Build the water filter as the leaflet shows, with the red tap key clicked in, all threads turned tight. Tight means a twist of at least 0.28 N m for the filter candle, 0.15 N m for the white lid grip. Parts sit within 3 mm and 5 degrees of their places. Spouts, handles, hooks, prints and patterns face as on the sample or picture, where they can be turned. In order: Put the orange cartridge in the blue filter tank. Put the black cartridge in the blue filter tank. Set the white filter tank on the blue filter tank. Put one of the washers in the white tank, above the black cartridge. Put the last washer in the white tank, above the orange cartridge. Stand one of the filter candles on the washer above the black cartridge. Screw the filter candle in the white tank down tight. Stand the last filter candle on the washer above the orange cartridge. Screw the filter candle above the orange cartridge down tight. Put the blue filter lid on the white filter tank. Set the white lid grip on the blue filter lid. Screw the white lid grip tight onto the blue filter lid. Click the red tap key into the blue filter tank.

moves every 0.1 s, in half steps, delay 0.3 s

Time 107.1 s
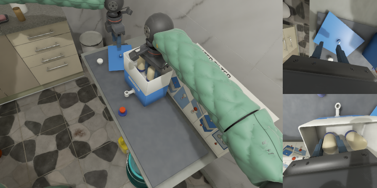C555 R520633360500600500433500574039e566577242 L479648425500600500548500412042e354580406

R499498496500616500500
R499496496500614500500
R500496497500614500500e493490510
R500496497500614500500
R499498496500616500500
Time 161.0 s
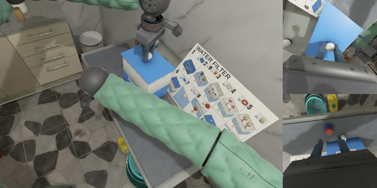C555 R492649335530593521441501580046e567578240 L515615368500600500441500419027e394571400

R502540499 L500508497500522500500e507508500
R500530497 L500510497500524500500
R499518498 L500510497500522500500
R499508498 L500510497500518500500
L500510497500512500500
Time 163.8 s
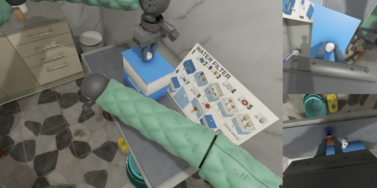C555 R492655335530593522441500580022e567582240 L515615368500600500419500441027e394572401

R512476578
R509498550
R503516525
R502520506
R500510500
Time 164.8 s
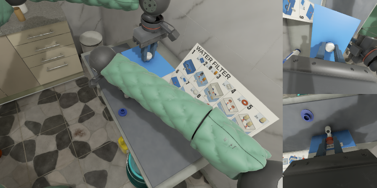C555 R496647355530593522441500580022e562579250 L515615368500600500419500441027e394572401

hold
hold
hold
R500498500
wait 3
R499504496
R500512493
R500520493
R499522496
R500520497
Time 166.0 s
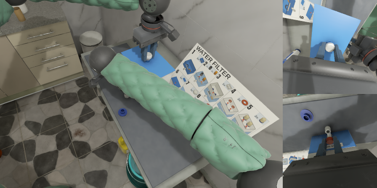C555 R496648355530593522441500580022e562579250 L515615368500600500419500441027e394572401

R502516499
R500510497
R499504498
hold
hold
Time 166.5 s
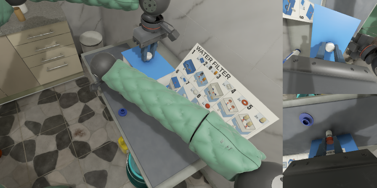C555 R496653355530593522441500580022e562582250 L515615368500600500419500441027e394572401

hold
R500502497
R500508497
R499512498
R500512500e496510508
R500510500e498504504
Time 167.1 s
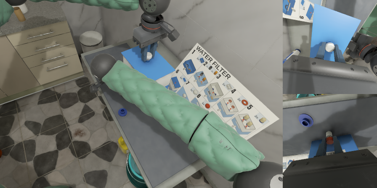C555 R496654354530593522441500580022e562583250 L515615368500600500419500441027e394572401

R499510498500500500500e500508503
hold
hold
hold
R499506498
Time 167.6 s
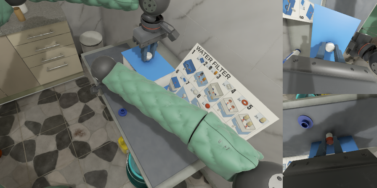C555 R496656354530593522441500581022e562583251 L515615368500600500419500441027e394573401

R499500498
R499498498
R499496498
hold
hold
hold
L500498497500500500500
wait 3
L499496496500500500500
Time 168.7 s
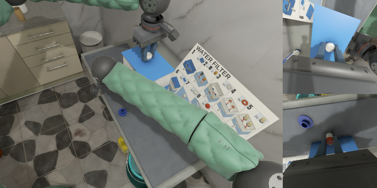C555 R496656354530593522441500581022e562583251 L515615368500600500419500441027e394572401

hold
hold
hold
hold
R499496498500500500519 L499496498500500500512
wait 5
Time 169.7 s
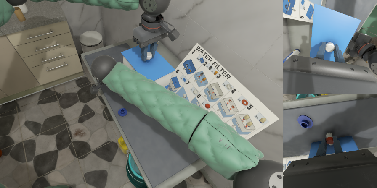C555 R496656355530593522441500581030e562583251 L515615368500600500419500441027e394572401

hold
R500498497
R500492497
R500480497 L499500496500502500500
R501462492500500500529 L498486497
R501440482 L497460500502502499500
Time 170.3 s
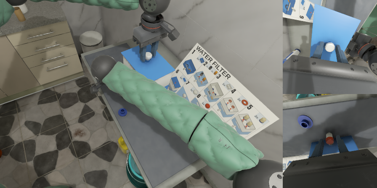C555 R496656355530593522441500581041e562583251 L515615368500600500419500441039e394572401

R504432462 L489436513502502499531
R508436437 L476428532
R510456429 L462440553e468486504
R508472440 L452462567e456494507
R505486459 L448476575e453506510
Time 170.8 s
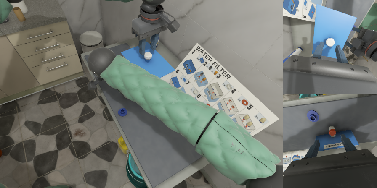C555 R496644349530593522441500581070e563577247 L514606370500600500418500442041e393570400

R502492479 L452484570e461510508
L460488557e472508506
R501496494 L471488538501500502500
L484490522
L491494509
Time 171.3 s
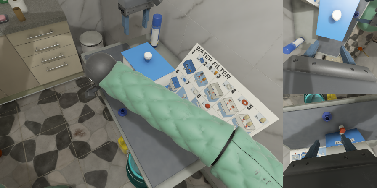C555 R498639338530593522441500581070e568573236 L502599388500600500418500442070e380568403

hold
hold
hold
hold
L500496497
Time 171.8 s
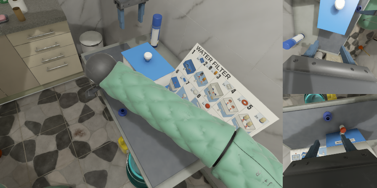C555 R498639338530593522441500581070e568573236 L499597393500600500418500442070e376568403

hold
hold
hold
hold
hold
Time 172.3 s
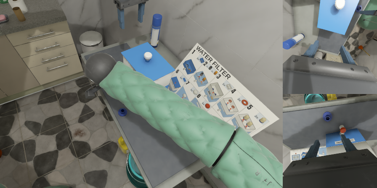C555 R498639338530593522441500581070e568573236 L499597393500600500418500442070e376568403

hold
hold
hold
hold
hold
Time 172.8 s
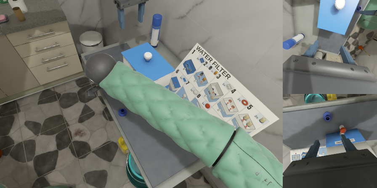C555 R498639338530593522441500581070e568573236 L499597393500600500418500442070e376568403

done
